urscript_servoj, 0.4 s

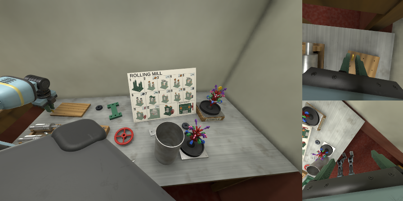R joints 138 37 -82 77 -76 115 -136, 535 -257 384, 0 0 -100, 0 -100 0, 110. L joints 128 109 -113 69 71 -78 87, 156 846 52, -17 27 -95, 84 54 0, 17. Torso joints 425. Base. Head 36 41. Camera 172 50 522, 61 44 -66, 59 -81 0
servoj([2.4077, 0.6439, -1.4349, 1.3363, -1.3216, 2.0071, -2.3732]) # right
rq_move(0) # right
servoj([2.2415, 1.9110, -1.9698, 1.2024, 1.2307, -1.3532, 1.5211]) # left
rq_move(216) # left
set_torso([0.425])
set_base([0.000, 0.000, 0.0000])
set_head([0.6301, 0.7167])

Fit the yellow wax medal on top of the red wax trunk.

servoj([2.4092, 0.6441, -1.4343, 1.3363, -1.3213, 2.0080, -2.3729]) # right
servoj([2.2412, 1.9020, -2.0042, 1.1903, 1.2467, -1.3210, 1.5268]) # left
set_base([0.000, 0.000, -0.0002])
